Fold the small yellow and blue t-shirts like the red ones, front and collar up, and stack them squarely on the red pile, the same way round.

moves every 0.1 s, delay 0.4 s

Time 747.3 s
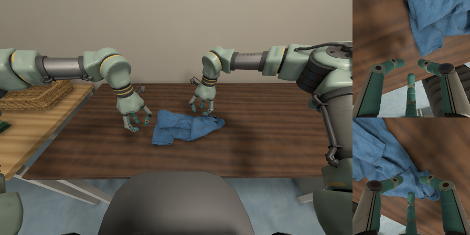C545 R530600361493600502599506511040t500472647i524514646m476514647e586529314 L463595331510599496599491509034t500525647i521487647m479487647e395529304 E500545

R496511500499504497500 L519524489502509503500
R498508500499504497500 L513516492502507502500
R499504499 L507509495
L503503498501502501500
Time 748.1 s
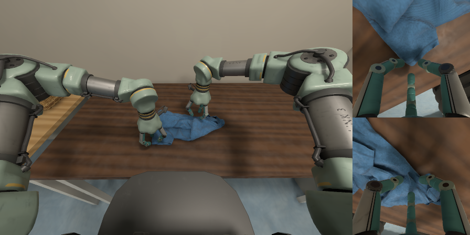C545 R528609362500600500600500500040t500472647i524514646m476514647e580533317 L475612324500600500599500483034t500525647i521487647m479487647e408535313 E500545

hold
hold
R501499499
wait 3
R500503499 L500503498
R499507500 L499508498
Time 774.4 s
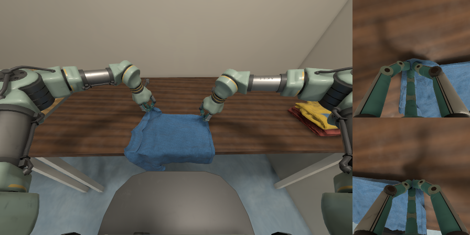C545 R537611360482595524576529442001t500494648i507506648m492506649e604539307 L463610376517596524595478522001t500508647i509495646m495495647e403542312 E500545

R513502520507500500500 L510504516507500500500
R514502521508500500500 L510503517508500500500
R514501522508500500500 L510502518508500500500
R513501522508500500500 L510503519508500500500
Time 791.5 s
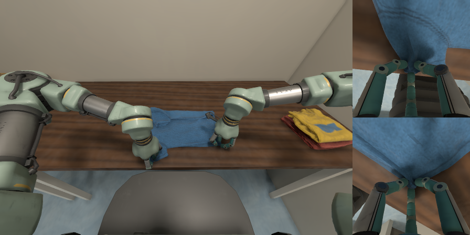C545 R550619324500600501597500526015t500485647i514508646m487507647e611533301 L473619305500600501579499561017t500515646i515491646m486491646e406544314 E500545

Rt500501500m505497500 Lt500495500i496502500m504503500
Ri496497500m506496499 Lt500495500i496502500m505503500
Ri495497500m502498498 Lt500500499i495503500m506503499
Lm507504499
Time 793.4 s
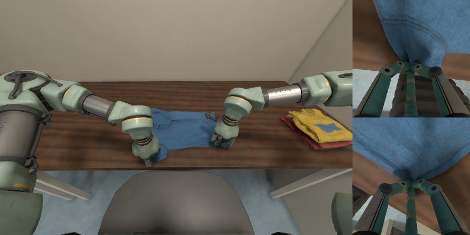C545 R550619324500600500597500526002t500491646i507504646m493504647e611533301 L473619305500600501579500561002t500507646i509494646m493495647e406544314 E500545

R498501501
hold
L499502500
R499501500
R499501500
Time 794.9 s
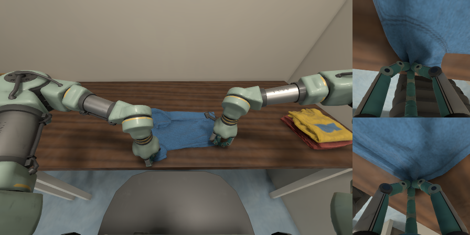C545 R549619325500600500597500526002t500491646i507504646m493504647e610533302 L473619305500600500579500561002t500507646i509494646m493495647e406544315 E500545

R500486504500500503500 L500474519500502498500
R500487506 L499476522500502498500
R500489507500500502500 L499477525500502498500
R500490508500500502500 L499479526500502498500
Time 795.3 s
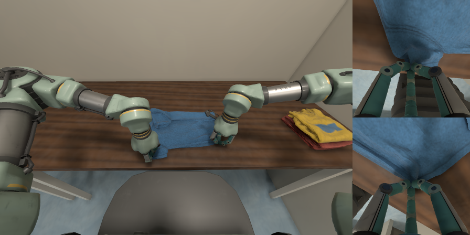C545 R549616326498600500597502526002t500491646i507504646m493504647e611532300 L473612309502600500580498560002t500507646i509494646m493495647e404540312 E500545

R500491508 L499481527500502498500
R500492508500500502500 L499484528501502498500
R500494508 L499487530501502498500
R500496509 L499492531
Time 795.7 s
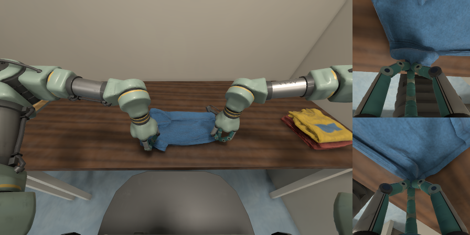C545 R549612328496600500597504526002t500491646i507504646m493504647e612530299 L473605317504600500581497558002t500507646i509494646m493495647e402535310 E500545

R500498509500500501500 L499497532501502499500
R499499509 L499501532
R499500509 L499503532500502500500
R499500509501500500500 L499504532500502500500
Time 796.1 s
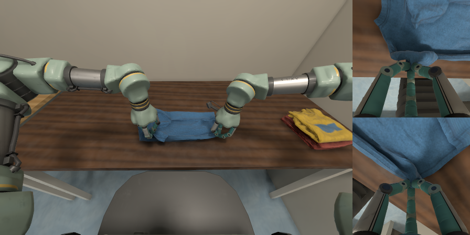C545 R549610332494600500596506526002t500491646i507504646m493504647e612530299 L473600328506600500583495556002t500507646i509494646m493495647e402533310 E500545

R500501509 L499505531501502500500
R500502509 L499508531501502500500
R500503509 L499510530501502500500
R500505509 L499513529501502500500
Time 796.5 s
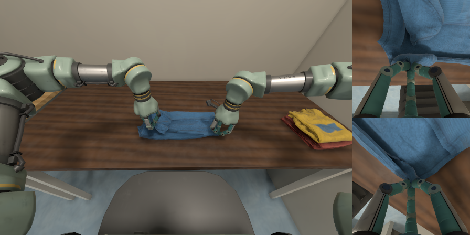C545 R549610335493600500596507526002t500491646i507504646m493504647e611531300 L473601339507600500584495554002t500507646i509494646m493495647e405534311 E500545

R500506509 L499515527501502500500
R500507508 L499516523501502500500
R499506506 L499516519
R499505504 L500512513500501500500
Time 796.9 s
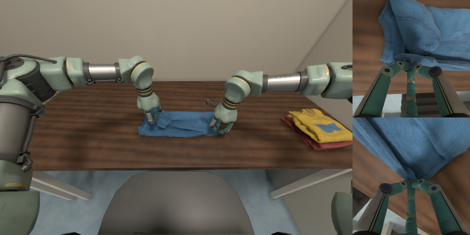C545 R549612339493600500596507526002t500491646i507504646m493504647e609532301 L472605350507600500585494552002t500507646i509494646m493495647e409536314 E500545

R499503503 L500509509500501500500
R500501501
hold
hold
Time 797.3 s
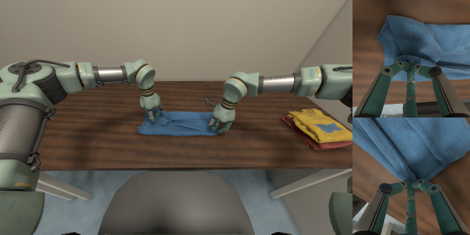C545 R549614341493600500596507526002t500491646i507504646m493504647e608533303 L472611357507600500586494551002t500507646i509494646m493495647e412540316 E500545

hold
Rm539478461 L499500499i465521465m537522462
Rt500523484i473484475m531482472 L499502500t500478484i472517475m529518473
R500499500t500505495i492495492m510494491 L499503501t500497495i491506492m509506491
R500499501t500490500i509505500m492505499 L500502502t500512500i508496500m491496499
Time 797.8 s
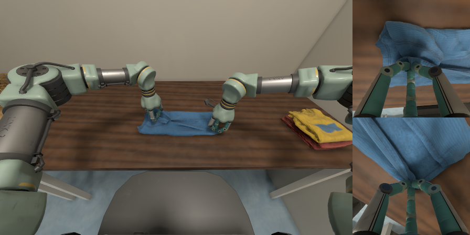C545 R549615342493600500596507526002t500491646i507504646m493504647e608534303 L472612359507600500586494550002t500507646i509494646m493495647e413541317 E500545

R499499504t500487501i513507501m488507500 L500501504t500515501i511494501m488494500
R498499507t500487502i514508502m487509501 L500499507t500515502i512493502m487492501
R498499511t500494501i507504501m492505501 L500498511t500507501i507496501m493496501
R498498515t500499500m498502500 L499497516t500501500i502499500m498499500
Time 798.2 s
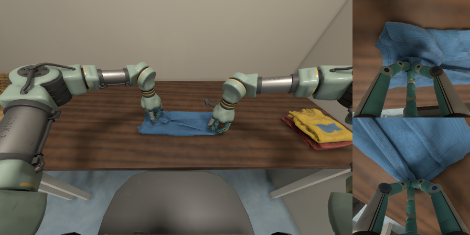C545 R549615342493600500596507526005t500488645i508505645m491504646e608534303 L472613359507600500586494550005t500510645i509495645m491495645e413542317 E500545

R498497521t500501500i499500500 L499496520i499501500m501501500
R498496524m501499500 L499494522t500495499i494503498m506503498
R498493526t500505498i495497498m505497498 L500490523t500492497i489506496m510506496
R499489525t500508497i491494496m509494496 L500484522t500500501i501499500m499499500
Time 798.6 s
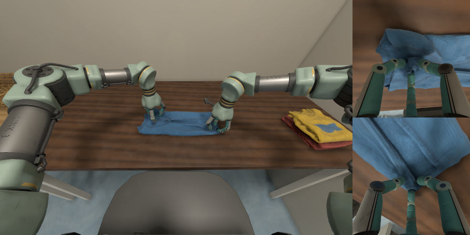C545 R549615346493600500596507526031t500477647i520511647m480512647e606534305 L472613363507600500586494550030t500524647i520489646m480489646e416542318 E500545

R500480523t500499500i501500500m499500500 L500476520t500503501m496498502
R500474520 L500471517
R500477513t500496502 L499477511
L499487504
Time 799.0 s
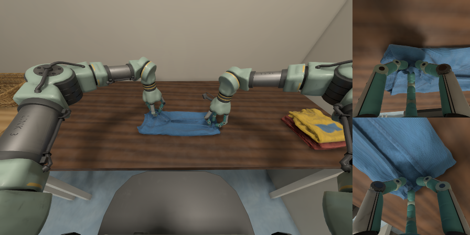C546 R548613355493600500596507526020t500482645i515509645m485509645e602534307 L472610371507600500586494550016t500518645i513492644m486492644e421541319 E500545

Li500500501
R499498499
hold
hold
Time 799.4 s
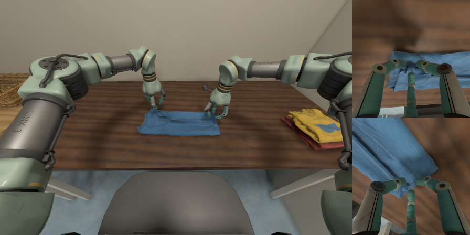C546 R549607360493600500596507526028t500478647i519511646m481511646e598531308 L472603376507600500586494550027t500522646i519489646m482490647e426538320 E500545

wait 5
B500505492
B501515476
B502527458
B503535445
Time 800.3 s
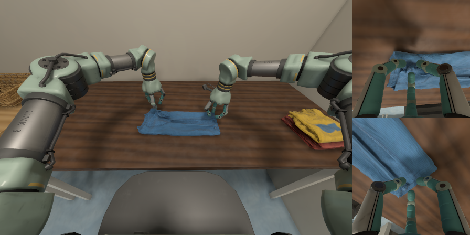C546 R548607360493600500596507526028t500478647i519511646m481511646e598531308 L472603376507600500586494550027t500522646i519489647m482489647e426538320 E500545

B503540437
B503542435
B503540437
B503534446
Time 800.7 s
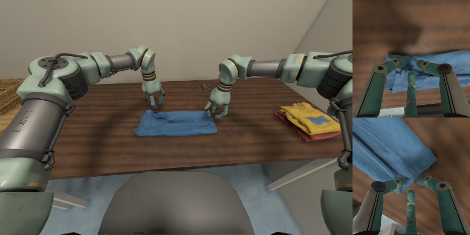C545 R548607360493600500596507526028t500478647i519511646m481511646e597531309 L472603376507600500586494550027t500522646i519489647m482489647e424538320 E500545

B502526459
B501515477
hold
hold
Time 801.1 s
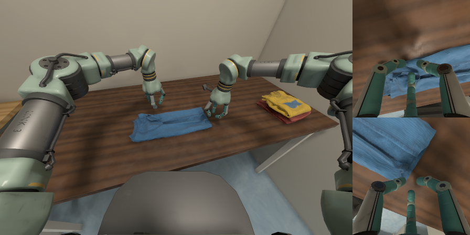C545 R549606360493600501596506526028t500478647i519511646m481511646e599531309 L473603376507600500586494550027t500522646i519489647m482490647e427538320 E500545

hold
hold
L498499498
hold
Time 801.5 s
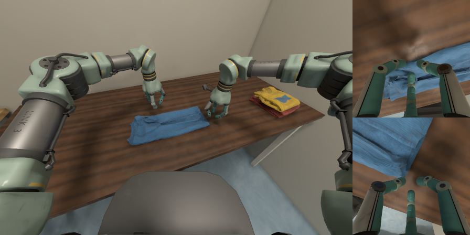C546 R549607360493600500596507526028t500478647i519511646m481511646e599531308 L473603376507600500586494550027t500522646i519489647m482490647e426538320 E500545

hold
hold
hold
R497498501500501500500 L499498492500498501500
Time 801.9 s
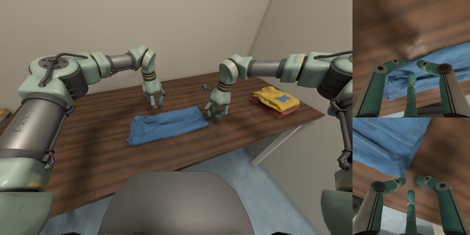C546 R548607360493600500596507526028t500478647i519511646m481511646e599531308 L472603376507600500586494550027t500522646i519489647m482490647e426538320 E500545

R493498503499503500500 L498497485500496501500
R487498505499506501500 L497497476500493502500
R482498507499508501500 L497497470500490502500
R478498509499509501500 L497497464500488503500
R476498511498510501500 L498498460499487503500
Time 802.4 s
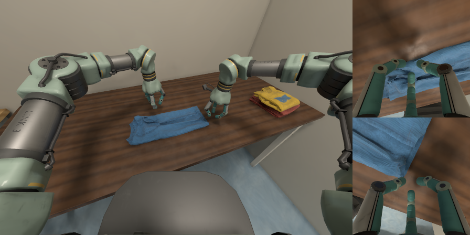C546 R548606361493600500597507525028t500478647i519511646m481511646e597531309 L472603375506600500586495551027t500522646i519489647m482490647e424537319 E500545

R473498510498511501500 L498498459499488503500
R471499510498511502500 L498500458499490503500
R471499509500511502500 L498503458499493502500
R471499509500510502500 L498507459
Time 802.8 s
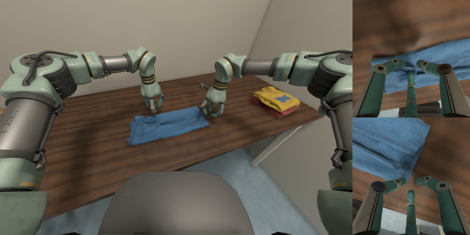C546 R542606364492600499598508516028t500478647i519511646m481511646e591532312 L471602365503600501579497561027t500522646i519489647m482490647e417534316 E500545

R469500508501510501500 L498511462
R466500508501511501500 L499515466500500500500
R463501507501511501500 L499517474
R462501507500510501500 L500518483
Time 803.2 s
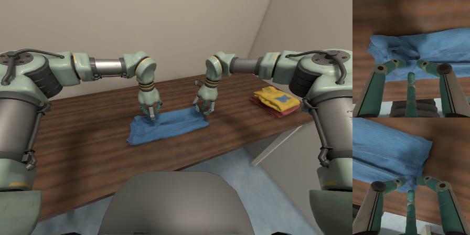C546 R532606367490599499599510503028t500478647i519511646m481511646e583534316 L471603351500600500572500569027t500522646i519489647m482490647e410534314 E500545

R464501505500508501500 L500517491
R469501504500507500500 L501516495
R477500502501505500500 L500512497
R484500501 L501508498
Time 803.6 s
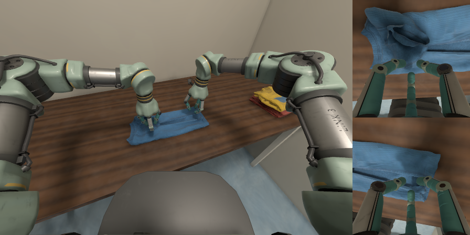C545 R521607371489599501599511490028t500478647i519511646m481511646e573535320 L470608340500600500572500570027t500522646i519489647m482489647e407537313 E500545

R491500500501502500500 L501504499
hold
hold
L500499499
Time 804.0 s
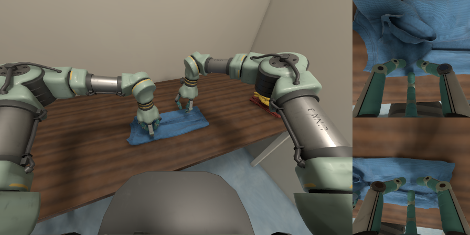C546 R510607372489599501598511482028t500478647i519511646m481511646e565536321 L470614339500600500572500570027t500522646i519489647m482489647e407540313 E500545

hold
hold
L499499502
L498499506
L496499511
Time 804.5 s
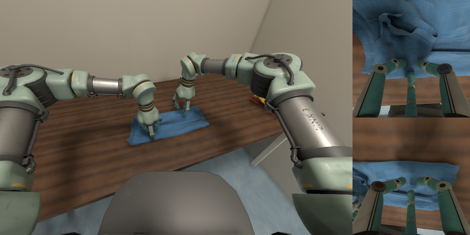C546 R509608373489599502598511481028t500478647i519511646m481511646e564537321 L470615339500600500572500570027t500522646i519489647m482489647e407540313 E500545

L495500515
L495500518
L494500519
L494499520
L493499521
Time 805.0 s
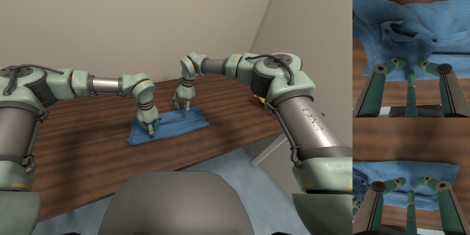C546 R509608373489599502598511481028t500478647i519511646m481511646e564537321 L469615341500600500572500570027t500522646i519489647m481489647e407541313 E500545

L493499521
L493499521
L493498520
L493498520
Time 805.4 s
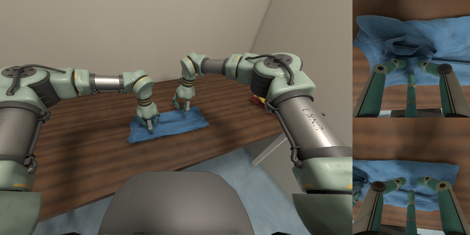C546 R509608373489599502598511481028t500478647i519511646m481511646e564537321 L467615349500600500572500570027t500522646i519489647m481489647e408541314 E500545

L493498520
L493499520
L492498520
L492496519
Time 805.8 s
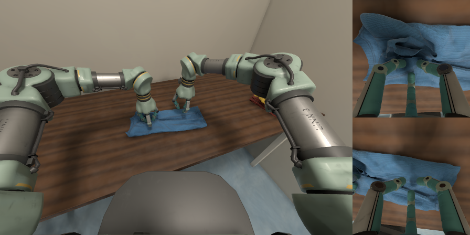C546 R509608373489599502598511481028t500478647i519511646m481511646e564537321 L465615356500600500572500570027t500522646i519489647m481489647e409541315 E500545

L491491517
L490487513
L491484508
L492484503
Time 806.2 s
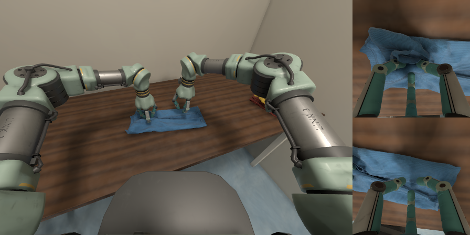C546 R509608373489599502598511481028t500478647i519511646m481511646e564537321 L462615364500600500572500570027t500522646i519489647m481489647e412542316 E500545

L494487500
L496490499
hold
hold
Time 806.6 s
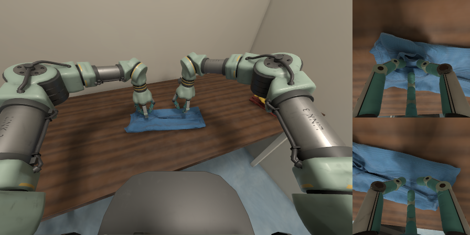C546 R509608373489599502598511481028t500478647i519511646m481511646e564537321 L458611368500600500572500570027t500522646i519489647m481489647e412539316 E500545

hold
hold
hold
hold
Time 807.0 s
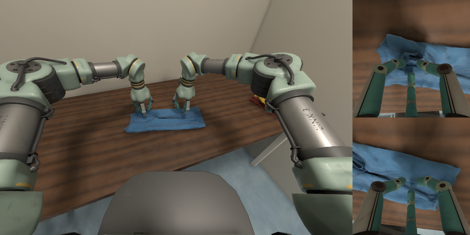C546 R509608373489599502598511481028t500478647i519511646m481511646e564537321 L457609368500600500572500570027t500522646i519489647m481489647e411538315 E500545

L501498499
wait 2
R497499501 L498498500500502500500t500506500i506497500m495497500
R492499503499500499500 L495497502500505500500
R486501507499500498500 L490496504500509500500
R483503510499500497500 L486495506500512500500i502499500
R481505512499500496500 L483495507500515500500m499499500
R481506511499500495500 L482496508500518500500
R485508508499500495500 L482497509500519500500
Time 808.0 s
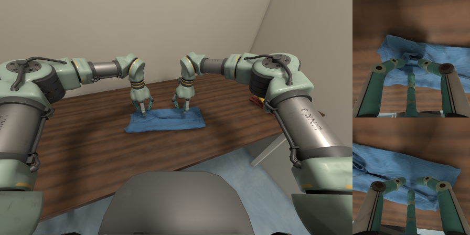C546 R507608374489599501598511481028t500478647i519511646m481511646e560537322 L456608369500600500574500567037t500527646i523487647m477487647e411538315 E500545

R490509504 L483499509499520499500
R495511502 L484501508499520499500
R499513500 L486503507498520498500
R500514499 L489504506498518498500
